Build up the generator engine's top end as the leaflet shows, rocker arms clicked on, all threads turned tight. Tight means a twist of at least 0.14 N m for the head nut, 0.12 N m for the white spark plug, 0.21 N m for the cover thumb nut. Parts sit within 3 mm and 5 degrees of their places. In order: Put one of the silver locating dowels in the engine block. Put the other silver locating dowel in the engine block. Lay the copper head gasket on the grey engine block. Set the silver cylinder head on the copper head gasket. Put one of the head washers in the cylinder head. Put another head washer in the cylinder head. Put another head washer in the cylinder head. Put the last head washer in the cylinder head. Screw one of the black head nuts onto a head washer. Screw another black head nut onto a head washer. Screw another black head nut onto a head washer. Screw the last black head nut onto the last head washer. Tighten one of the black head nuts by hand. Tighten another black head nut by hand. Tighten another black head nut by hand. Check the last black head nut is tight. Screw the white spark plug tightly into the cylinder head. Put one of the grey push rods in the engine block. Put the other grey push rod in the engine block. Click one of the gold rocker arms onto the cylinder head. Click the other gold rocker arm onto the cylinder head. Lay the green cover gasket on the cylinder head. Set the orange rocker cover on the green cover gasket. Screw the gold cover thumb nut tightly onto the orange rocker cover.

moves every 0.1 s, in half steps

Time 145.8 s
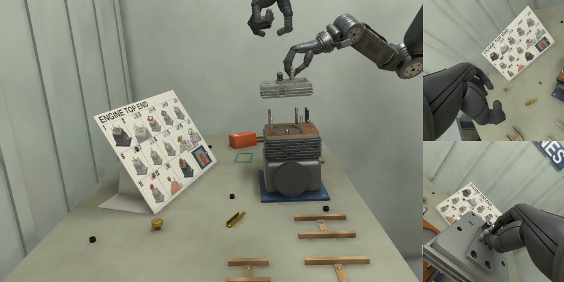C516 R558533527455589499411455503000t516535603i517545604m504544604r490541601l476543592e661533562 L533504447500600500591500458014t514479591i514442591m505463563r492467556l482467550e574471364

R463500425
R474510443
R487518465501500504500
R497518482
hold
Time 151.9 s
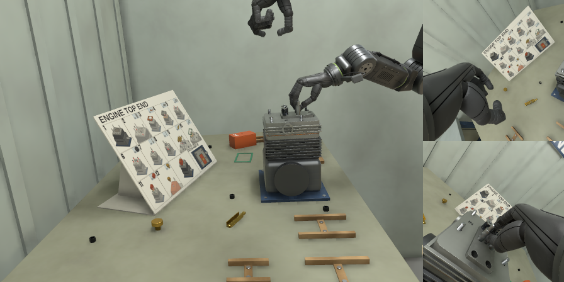C516 R558554504455589499411455503000t515536602i517543603m505545604r490541601l476543592e661544543 L533504447500600500591500458014t514479591i514442591m505463563r492467556l482467550e574471364

hold
R502498499499500502500t503529482i499486492m499491495r500497499
Rt500505498i500497499m500498499r500499500
Rt499498500i500502500m500499499r500501500l500501500
Rt499497500i500503501m501500499r500502500l500502500
Rt499497499i500505501m500501499r500502500l500503500
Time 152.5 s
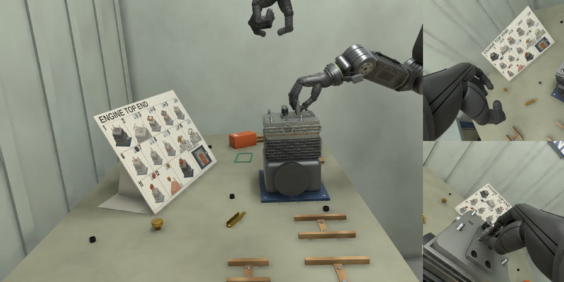C516 R558553504455589500411455503000t516533603i517544603m505547605r489543602l476544592e661544543 L533504447500600500591500458014t514479591i514442591m505463563r492467556l482467550e574471364

Rt499498499i500504500m500501499r500503500l500503500
Rt498492500i500508500m500507499r500511500l500509500
Rt497491502i501510501m499508500r500512500
R504500501i501510501m499506501r501511500l500507500
Rt499497501i501503501r500504500l500505500
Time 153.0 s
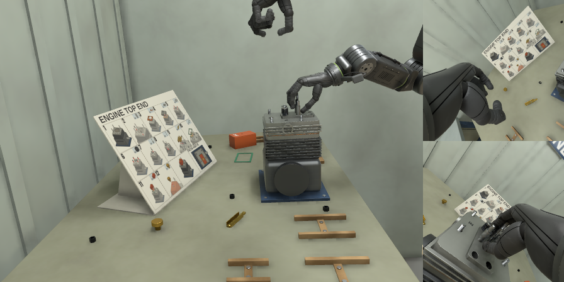C516 R558553503454589499411454503019t513524604i518557605m504555605r489556602l476554592e661544543 L533504447500600500591500458014t514479591i514442591m505463563r492467556l482467550e574471364

Rt499500501i500498501
Ri500497500r500499500
Rt499499501
hold
hold
R502488501t499497500
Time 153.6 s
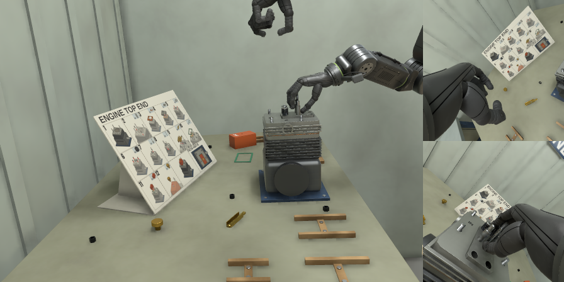C516 R558553504454589499411455503018t513525604i518555605m504555605r490556602l476557592e661544543 L533504447500600500591500458014t514479591i514442591m505463563r492467556l482467550e574471364

R502472501
R502446501t499498500
R504430501t500501500
R504428501t500501500
R504440501
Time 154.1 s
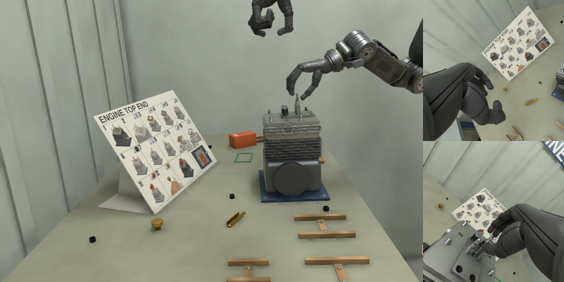C516 R558544504454589499411454503019t512523604i518555605m504555605r490556602l476557592e657543543 L533504447500600500591500458014t514479591i514442591m505463563r492467556l482467550e574471364

R504460501
hold
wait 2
R502498501
hold
hold
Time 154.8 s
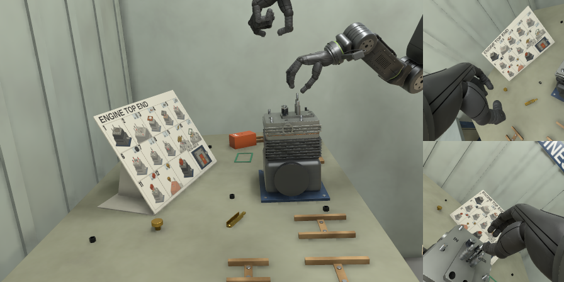C516 R558539504454589499411454503019t512523604i518555605m504555605r490556602l476557592e655542544 L533504447500600500591500458014t514479591i514442591m505463563r492467556l482467550e574471364

hold
R502500501
hold
R501500502
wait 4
Rt500497501i499505502m500497498r500499500
Rt500486502i498516502m500487488r500490494l502496499
Rt500475501i496526500m501481472r501479480l505484490
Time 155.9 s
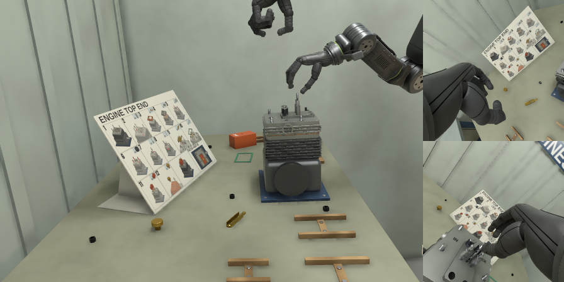C516 R558539504454589499411454503024t512519606i517561607m504550602r490553601l477556592e655542544 L533504447500600500591500458014t514479591i514442591m505463563r492467556l482467550e574471364

Rt500471498i496527497m501485463r502479462l506475474
Rt501479497m501494474r501488464l504481465
Rt500489497i498509497r500499478l501493473
Rm500500496r500503492l500500484
Rm500501496r500501497l500501495
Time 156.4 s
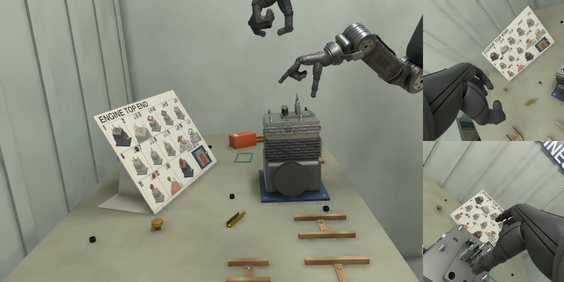C516 R558539504454589499411454503059t513490603i513589604m505536566r491534559l482532554e655542544 L533504447500600500591500458014t514479591i514442591m505463563r492467556l482467550e574471364

Rt500499500l501499497
Rr500500498l501500498
Rr500500498
hold
Rt500502501i500494502l500501499
R504498516501498496500t500507501i500487496
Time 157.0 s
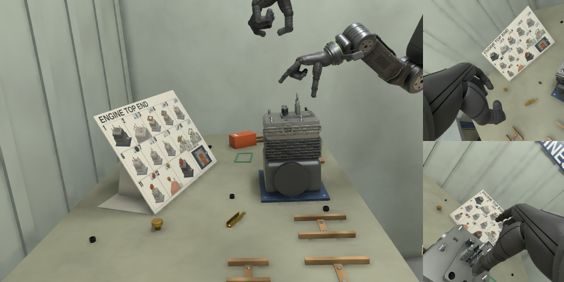C516 R558539504454589499411455503059t513490603i512586604m505537562r491534556l482533550e655542544 L533504447500600500591500458014t514479591i514442591m505463563r492467556l482467550e574471364

R504498537501496490500t500510498i500483489
R507498572502494480500t500512494i500487487e493466569
R510498607500492469500i501490491
R511498634502492463500i501490497
R512498644501490459500t501499492i501491499
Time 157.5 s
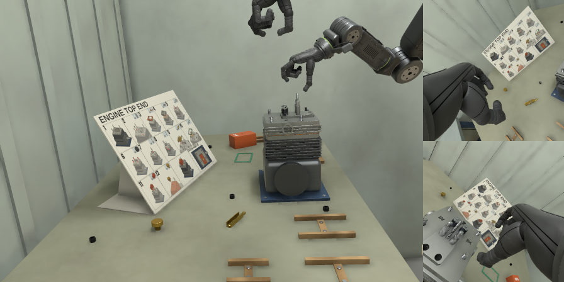C516 R559540521471596498404470498032t513506602i513563592m505537562r491534555l482533550e654536556 L533504447500600500591500458014t514479591i514442591m505463563r492467556l482467550e574471364

R512510630502492463500t500501488i501495500
R512532605502492469500t500509491i500497500
R510570575502494478500t500510494
R507608556502496484500t501510497i500499500
R506638545501498488500t500503499i500497499
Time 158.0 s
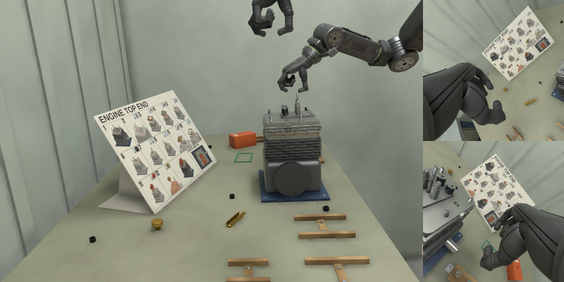C516 R561552539489599499401489493019t513516591i514559592m505537562r491534555l482533550e657528567 L533504447500600500591500458014t514479591i514442591m505463563r492467556l482467550e574471364

R505654541501498488500t500508497i502489495m500500498r500500498l500500499
R506662539501498488500t500501500i500501500m501500500r500499500l500500501
R506662539503498488500t501502500i500501501l500500501
R506656537503498490500i499506502m500500501r500500501l500500501
R505644535502498492500
